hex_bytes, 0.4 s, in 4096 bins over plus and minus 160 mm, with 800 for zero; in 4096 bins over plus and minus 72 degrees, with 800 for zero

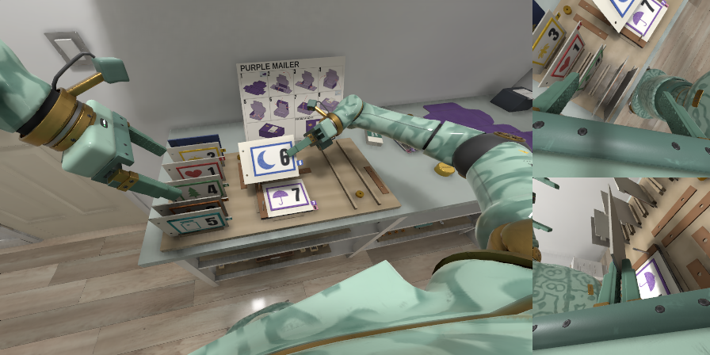R 70 353 375, -83 35 -43, -4 74 67, 4. L -183 239 211, 40 88 24, 51 0 -86, 110. Base. Head -21 51. Camera 505, 0 78 63, 100 0 0

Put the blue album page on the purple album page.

59D7787C49327CCB0DFFF800800800800800800000800800800800800
